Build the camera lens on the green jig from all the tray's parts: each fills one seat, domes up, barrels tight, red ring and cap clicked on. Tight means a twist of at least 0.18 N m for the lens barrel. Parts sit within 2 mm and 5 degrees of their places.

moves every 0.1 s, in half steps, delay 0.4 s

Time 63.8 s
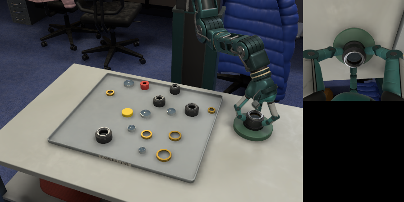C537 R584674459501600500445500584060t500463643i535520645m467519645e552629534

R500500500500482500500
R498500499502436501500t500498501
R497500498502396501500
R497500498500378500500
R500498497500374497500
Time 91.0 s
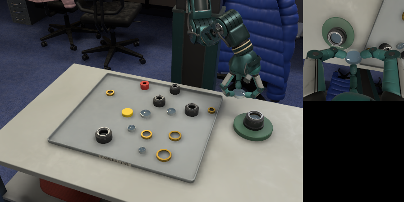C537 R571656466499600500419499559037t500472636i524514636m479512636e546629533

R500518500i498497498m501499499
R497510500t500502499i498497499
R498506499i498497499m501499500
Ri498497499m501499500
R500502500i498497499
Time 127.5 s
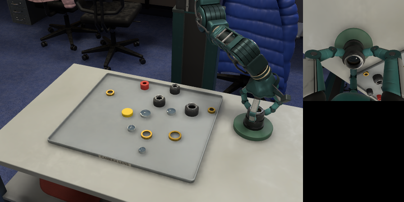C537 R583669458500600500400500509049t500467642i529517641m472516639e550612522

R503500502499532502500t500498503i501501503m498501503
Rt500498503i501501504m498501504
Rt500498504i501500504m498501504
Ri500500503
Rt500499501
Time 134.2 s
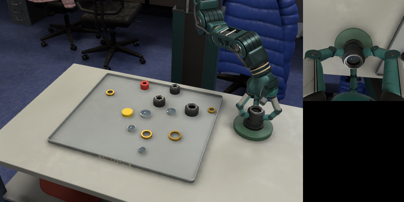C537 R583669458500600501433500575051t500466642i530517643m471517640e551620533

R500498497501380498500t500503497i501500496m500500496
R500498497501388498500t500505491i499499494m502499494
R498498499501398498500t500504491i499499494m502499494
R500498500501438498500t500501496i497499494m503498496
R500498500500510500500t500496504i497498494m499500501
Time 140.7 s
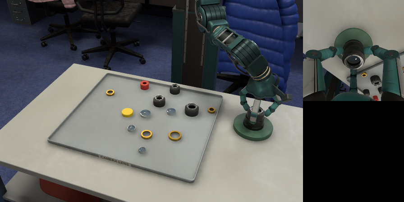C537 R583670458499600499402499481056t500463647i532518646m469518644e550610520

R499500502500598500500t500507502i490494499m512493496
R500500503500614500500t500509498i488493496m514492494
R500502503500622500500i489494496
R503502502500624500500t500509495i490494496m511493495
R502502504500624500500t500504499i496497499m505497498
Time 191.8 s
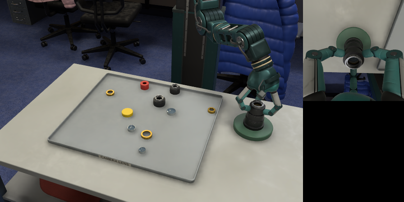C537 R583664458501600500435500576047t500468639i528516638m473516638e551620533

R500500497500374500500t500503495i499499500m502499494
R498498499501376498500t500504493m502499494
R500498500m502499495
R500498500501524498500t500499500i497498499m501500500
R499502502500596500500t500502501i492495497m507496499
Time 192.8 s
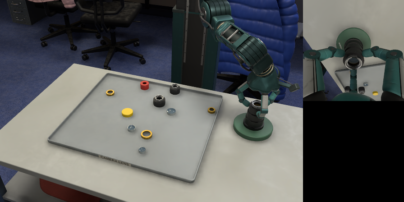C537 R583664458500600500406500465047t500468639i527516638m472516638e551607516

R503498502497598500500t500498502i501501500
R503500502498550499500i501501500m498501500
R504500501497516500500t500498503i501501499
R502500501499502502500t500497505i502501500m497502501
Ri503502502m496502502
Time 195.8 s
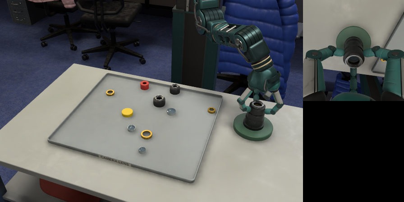C537 R583664459499600501416499554051t500466642i530517638m472516637e550619530

R500498500501420498500t500504495
R500498500501514498500t500500499i499500500m501500500
R500500500500590500500t500501501i495497498m506496498
R500500503500620500500t500506499i490494496m512493495
R502500504500626500500t500509497i488493494m514492493
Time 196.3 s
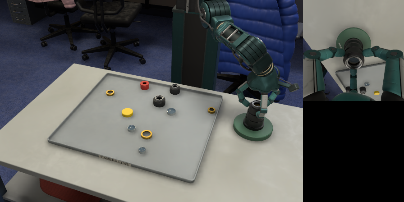C537 R583664458500600500415499448047t500468639i528516638m472516638e552603513

R502500504500626500500
R503500502500626500500t500505498i494496497m507496497
R503500502499626502500t500500501i499500500m501500500
R503498502497582500500t500499500i501501500m499501500
R503500502497488500500t500498502i501501500m498501500
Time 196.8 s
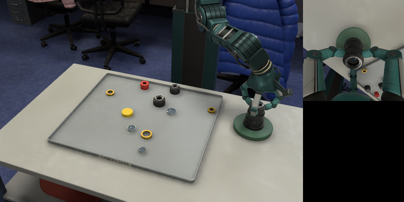C537 R583664458500600501400500507044t500469639i526515637m474515637e550613523

R502502501499410502500t500497504i501501500m498501500
R498500499500380500500t500498504i501501501m497502501
R498498496500376497500t500497505i502501503m496502503
R500498497500374497500t500500501i502501503
R500500497500374500500t500504495i499500500m504498498
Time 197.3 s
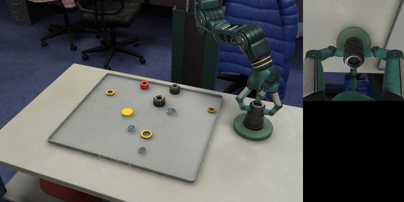C537 R583664459500600501429500570048t500467640i529517638m473516638e551620532

R500500497500376500500t500503493i497498499m503498499
R500498500501422498500t500505493i492495496m507496497
R500498500501514498500t500498500i497498497m502499498
R500500500500590500500t500499501i498499499m502499498
R500500503500620500500t500504500i494496498m508495496
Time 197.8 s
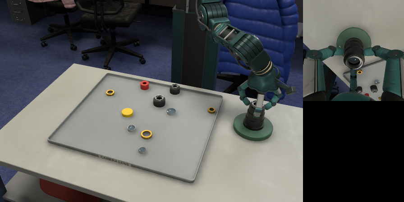C537 R583664459500600500402500478055t500465644i531518641m469518640e551608517

R502498504500626500500t500510496i488493495m513493494
R502500504500626500500m513493494
R503500502500626500500t500505498i494496497m506496497
R503500502499624502500t500499500i500500499m499500500
R503498502497580500500t500498501i501501501m498501500
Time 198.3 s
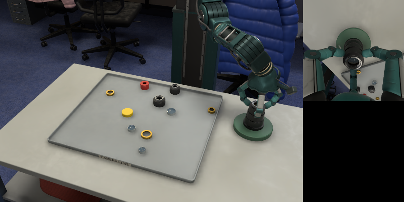C537 R583664458500600500401500485046t500468639i527516638m473516637e550610520

R503500502497486500500t500498503i502501503m498501500
R502500501499410502500t500498503i502501504m497501501
R500500497500380500500t500497504i501501504m497502502
R499500494498376499500t500499502i500500504
R498500496498376499500i500500502
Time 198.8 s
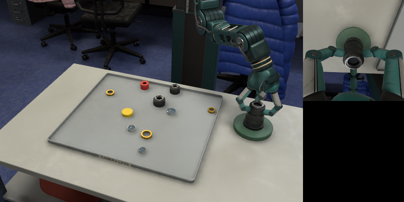C537 R583664459500600501435500576047t500467639i528516638m473516637e551620533

R498498499500374500500t500505494i502501500m504498497
R500498497501376498500t500504495i499499499m504498499
R501498498501422498500t500500496i501501498m502499498
R500498500501514498500t500499499i497499494m499500500
R500500500502590501500t500496502i498499494
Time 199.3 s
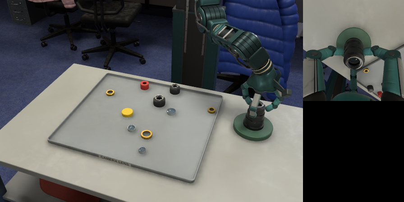C537 R583665459499600499401499490053t500465644i530518644m470517639e550612521

R500500503502620501500i497498495
R500500503500624500500t500501500i499500500m502499499
R502502504500626500500t500507496i494497498m508496496
R503502502499624502500t500507497i494497499m507496497
R503500502499624502500t500502500i498499501m502499501
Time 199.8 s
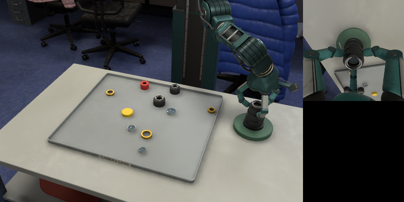C537 R583664458500600500407500464050t500466639i529517639m471517638e551606516

R503500500497602500500t500497502i502501503m496502505
R503500500497556500500t500496503i504502504m494504506
R502500501497518500500t500496502i504502503m494504505
Ri503502502m497502502
Ri501501501
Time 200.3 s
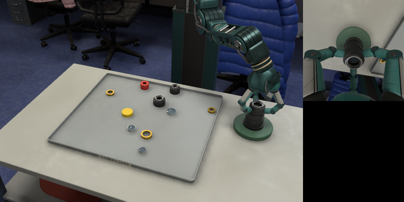C537 R583664459500600501427499568046t500468639i528516638m474515636e551619532

R498502499500476503500
R497502500502430501500
R497500500500392500500t500499501
R497498498500378500500
R498498496500376500500
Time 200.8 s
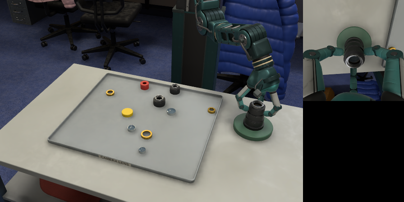C537 R584664459501600500446501584057t500464641i532519643m468518643e552621534

R498498496501374498500
R500500497501376498500t500504496i495497494m504498494
R501498498501376498500t500505494
R502498501501422498500m504498495
R500498500501514498500i497498498m503498499
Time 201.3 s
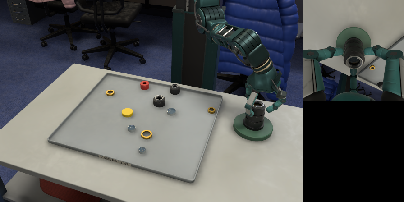C537 R583664459499600500401499512057t500463642i532519643m468518642e550614524

R499500502500590500500i501500500m500500499
R499500504500620500500t500502500m499500500
R502500504500624500500t500501503i495497498m504498498
R503500502500626500500t500505501i489493494m510494496
R502500501500626500500t500503499i493496497m505497498
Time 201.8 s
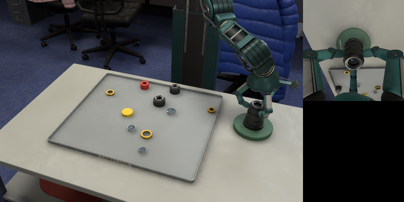C537 R583664458500600500416500446048t500468637i528516637m472516637e552602513

R503500502498624499500t500500498i501500500m499501500
R503500502497578500500t500498499i502501502m497502502
R502500501497486500500t500498500i503502503m496502503
R499502502499410502500t500497503i502501504m496502504
R497502498499380502500t500497504i502501504m497502504
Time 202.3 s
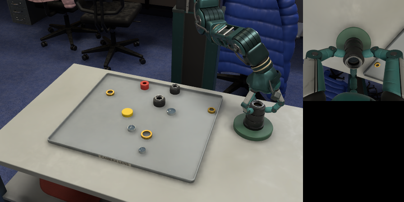C537 R583664459500600501414499551045t500469638i527516637m474515636e550618529

R498500496500376500500t500498503
R498498496501374498500t500499502m499501502
R500498497501376498500t500506496i496497494m505497495
R500498500500376500500t500506495i491495494
R502498501500420500500t500504496i496498495
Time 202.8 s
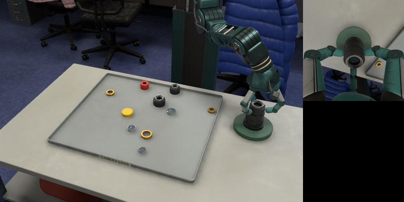C537 R583665459499600500406499534054t500465640i531518641m469518640e550617528

R500498500501514498500t500497501i501501500m504498498
R500498500500590500500t500497503i499499499m502499499
R500498503500620500500t500503501i493496497m507496497
R502498504500626500500t500509498i488493494m512493494
R503500502500626500500t500510496i487493493m513493493
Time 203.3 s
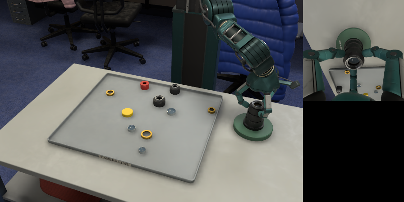C537 R583665458500600499421500438047t500469638i528516638m472516637e553601512

R504500501500626500500t500510495i485492491m514492492
R503500502498624499500t500510492
R504498501497602500500i486492492m513493493
R504498501497556500500
Rt500510494
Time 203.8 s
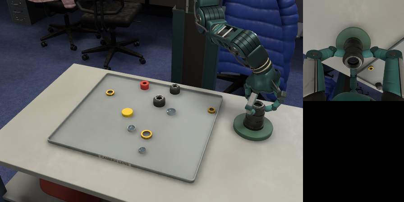C537 R583664459499600501405499530044t500469640i526515637m475515636e550616526

hold
hold
Rt500505497i492495496m507496496
Rt500501500i499499500m501499500
Rt500499501i501500500m499500500
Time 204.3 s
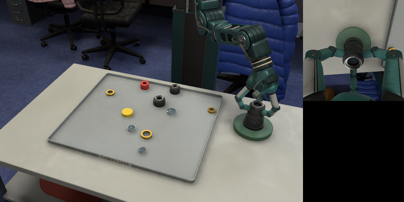C537 R583665459501600501446500584043t500469638i526515636m475514636e552621534

Rt500499501m499501500
R503498500t500498503i501500501m498501500
Rt500497505i501501502m498501501
Ri502501504m497502503
Rt500501500i502501504
Rt500501499
Ri501500502m499501502
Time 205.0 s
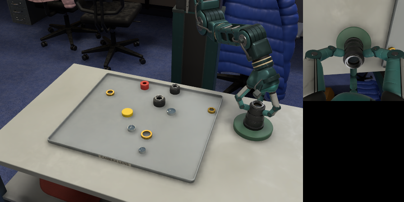C537 R583664459501600500446500584048t500467640i529517637m473515636e552621534

Rt500499499m498501503
Rm498501503
R499500502500478500500t500498500
R499500502500430500500t500498501
R498500499500392500500
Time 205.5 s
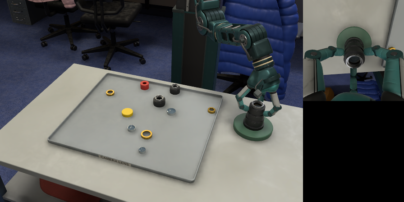C537 R584664459500600500446500584054t500466642i532518642m470517640e552621534

R497500498500378500500
R498500496500376500500
R498500496501376498500
R500498497501376498500t500504496i496498494m504498495
R500498497501376498500t500506494m504498494
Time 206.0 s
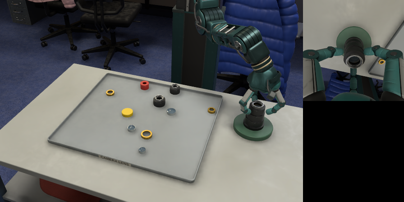C537 R583664459499600500410499544057t500463643i532518643m468518642e550619530

R500498500501420498500t500504495i496498495m504498495
R502496501501514498500i497498498m503498498
R500500503500590500500t500500502m502499499
R500500503500622500500t500502503i493496497m507496497
R500500503500626500500t500507500i489493494m512493494
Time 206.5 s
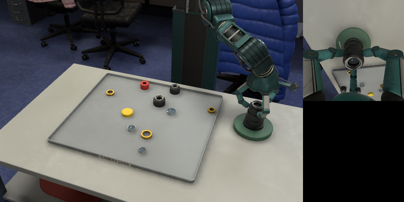C537 R583664458500600500419500441048t500468638i528516638m472516637e552603513

R503500502500624500500t500509498i487493494m513492494
R503500502500624500500t500505498i493496497m507496497
R505500504499626502500t500499500i499500500m499500500
R503500502497582500500t500498500i501501500m498501500
R502500501497490500500t500498502i502501500m497502501
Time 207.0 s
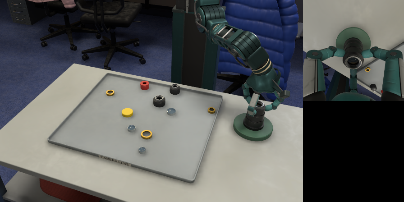C537 R583664458500600501402500519044t500469640i526515636m474515636e550613523

R500500500499412502500t500497504i501501501m497502503
R500500497497380500500i501501503m497502504
R498500496498376499500i502501504m497502504
R500500497501376498500
R500498497501376498500t500505494i495497497m504497496
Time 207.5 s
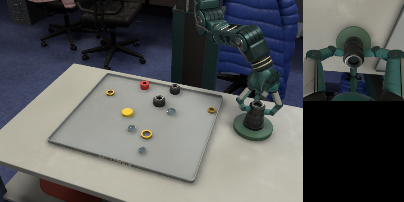C537 R583664459500600501422499563050t500466641i529517637m472516637e551620532

R500498497500374500500t500506492i495497495
R498498499500420500500t500504494
R500498500501514498500t500499499i501501500m499500500
R500500500500592500500t500500502i496498500m504498499
R500500503500622500500t500505500i491495497m510494496
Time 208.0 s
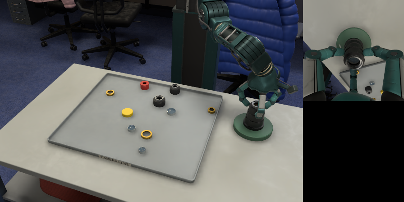C537 R583664459500600500405500468053t500466643i530518640m469518640e551608517

R502498504500626500500t500510497i487492493m514492493
R502500504500624500500
R503500502500624500500t500508497i488493494m510494495
R504500501497626500500
R504500501497604500500t500507497i489494495m508495496
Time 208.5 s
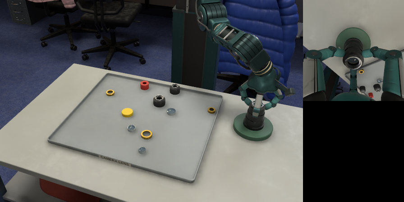C537 R583664458500600500400500497045t500469639i526515638m474515637e550610520

R504500501497558500500m509495496
Rt500508496i488493494
Ri487492494m509495496
Ri487492493
Rt500505497i493495497m505497498
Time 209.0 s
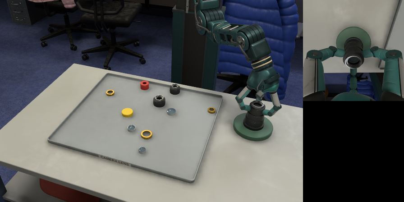C537 R583664459501600501442500582044t500469639i527516637m475514636e551620533

Rt500501500i499499500m501500500
Rt500499500i500500501m499500500
Rt500498500i501500503m499501500
Rt500498500i501500504m498501500
R500500500500502500500t500497499i501501504m498501500
Rt500495504i506503510m493504507
Ri507504509
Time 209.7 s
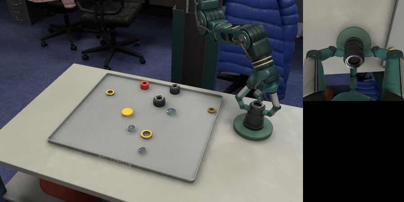C537 R583664459500600500445500583046t500468640i529517638m475515637e552621534

Rt500498504i504502504
Rt500500501i499499498
R497488500t500505496i496498493m505497493
R496462502t500507493i492495488
R481440505500502500500t500504494i491495490
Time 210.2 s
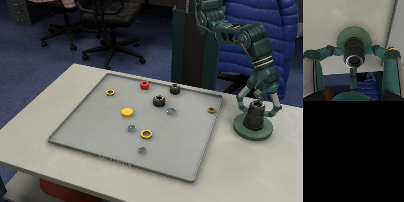C537 R584664459500600500446500584060t500463642i535520649m468518642e552621534

R453432514500506500500t500500499i497498493m504498498
R427442522500508500500t500494506i498499498m504498500
R409462528502510501500t500496506i498499499m501499500
R399486532502512501500t500502501i493496497m504498497
R396504533502514501500t500503496i498499500m501499500
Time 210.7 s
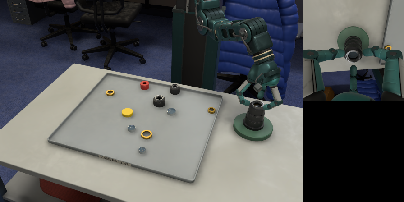C537 R582657459500600500446500584047t500469638i528516639m472516637e552620533

R396514533502516501500t500506494
R400522531502516501500t500505496
R401528532502518501500
R403534531502518501500t500501498i498499499m502499499
R404540529500518500500t500501499i501500500m501500500
